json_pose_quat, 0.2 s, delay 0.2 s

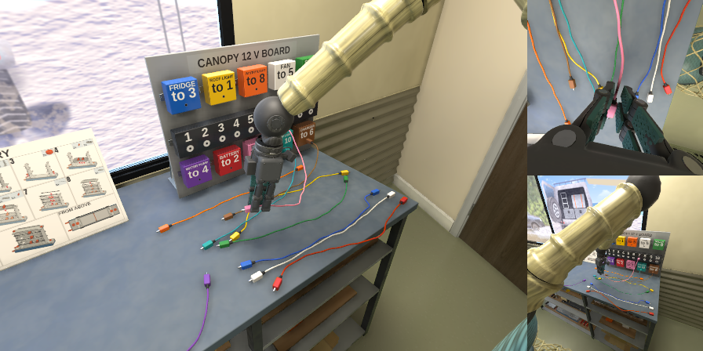R 665 -190 989, 8 15 -99, -91 42 -1, 14. Camera 231 162 1439, 64 -54 -55, -66 -75 -3
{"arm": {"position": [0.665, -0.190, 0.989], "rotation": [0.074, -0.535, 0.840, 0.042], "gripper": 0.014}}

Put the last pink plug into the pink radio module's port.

{"arm": {"position": [0.713, -0.255, 1.014], "rotation": [0.081, -0.328, 0.941, 0.028], "gripper": 0.000}}
